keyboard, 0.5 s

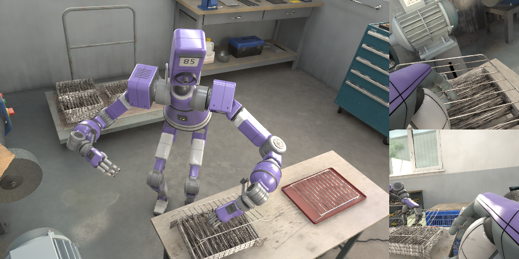R -253 983 969, 79 61 -6, 29 -46 -84, 36, tips 15 21 124, 21 72 126, 4 72 125, -12 73 122. L 206 1069 797, -11 97 21, 90 1 44, 52, tips 15 -13 124, 21 -84 124, 5 -74 123, -13 -76 120. Base. Camera 1738, 6 60 80, 100 -10 0

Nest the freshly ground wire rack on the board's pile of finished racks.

L> a4 f32 s1 i1 x15
